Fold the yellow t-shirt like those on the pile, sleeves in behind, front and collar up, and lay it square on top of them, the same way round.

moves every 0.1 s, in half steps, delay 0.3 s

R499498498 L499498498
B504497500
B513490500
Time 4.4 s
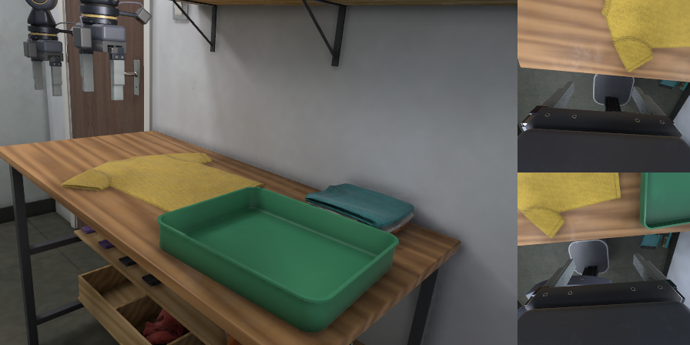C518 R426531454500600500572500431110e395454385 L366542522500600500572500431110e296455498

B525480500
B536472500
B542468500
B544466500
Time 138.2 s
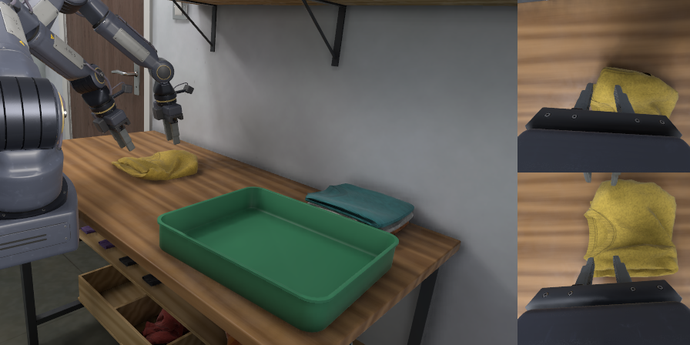C518 R408584551535587536574498432035e365492467 L437583579515597517562504421039e374478539

L500498497
hold
hold
L500498497
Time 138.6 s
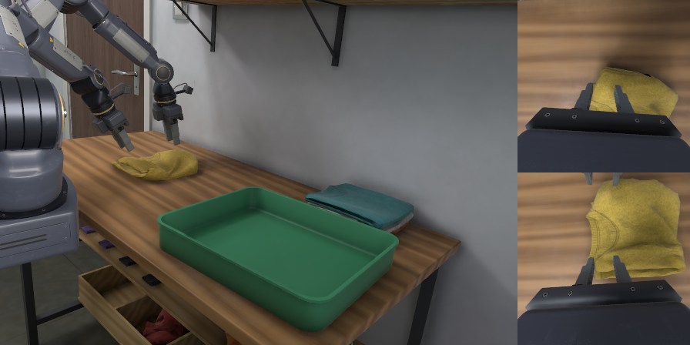C518 R408584552535587536572500431035e365493467 L438583579515597517562503422039e374478539

L502498496
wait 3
R499504496 L499504498
R499510496 L499510498e498512511
R499516496 L500516497e498516517
R500518497 L500520497e500516517
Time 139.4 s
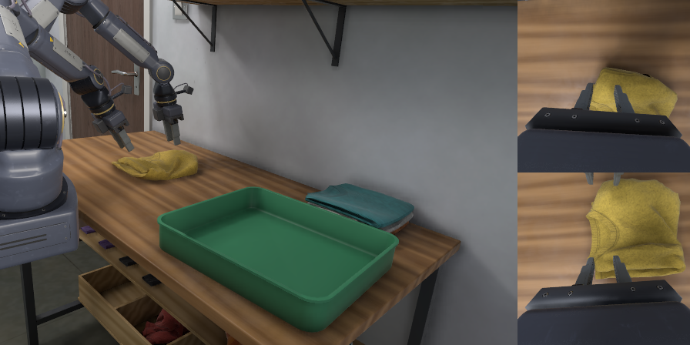C518 R408584552535587536572500431035e365493467 L438583579515597517562503422039e375478539

R501520494 L500522497e504518515
R501520494 L500524497e502518513
R501520494 L500524497e504520515
R500518497 L500520497e502516513
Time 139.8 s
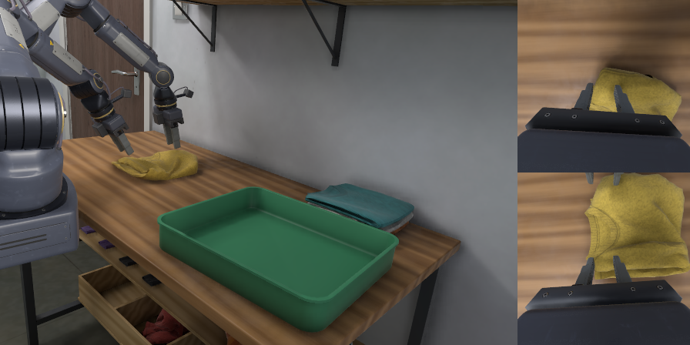C518 R408588551535587536572500431035e365495468 L438587579515597517562504422039e375481542

R499518496 L499516498e501516512
R499512496 L499514498e500514510
R500506497 Le500510507
R500500497500500500495 L500500497500500500494
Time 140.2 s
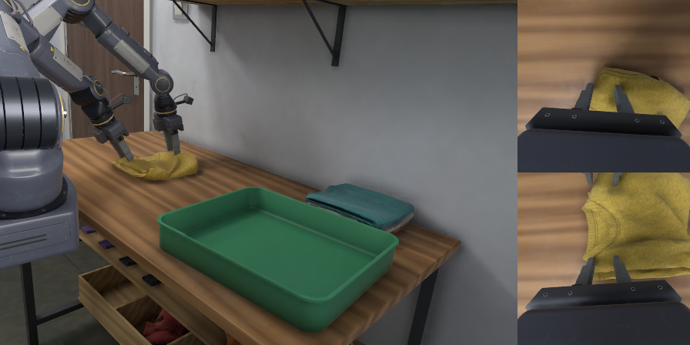C518 R408592551535587536572500431035e365497469 L438592579515597517562503422039e375484544

R502500496 L502498496
R502498496500500500490 L504498495500498500490
R504498495 L505498494
R504498495500500500494 L504498495500500500492
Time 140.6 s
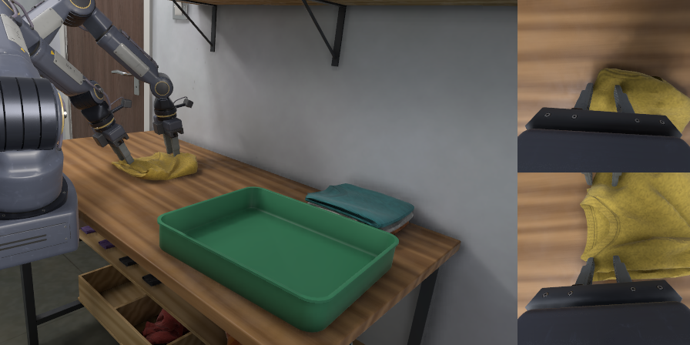C518 R408593551535587536572500431035e365497469 L438594579515597516562503422039e375485545

R504500495 L504498495
R504500495500500500495 L502498493500500500495
R502498493 L504498492
R502498493500500500495 L505498494500500500494
